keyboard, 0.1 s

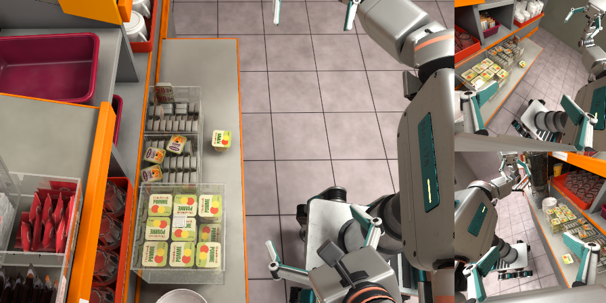R 191 593 612, -8 62 -78, -99 2 12, 144. L 151 616 170, -15 67 72, 92 -18 36, 144. Camera 1107, 1 89 46, 100 -1 0

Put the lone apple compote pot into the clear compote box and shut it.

R> a2 f1 s2 L> d1 s3
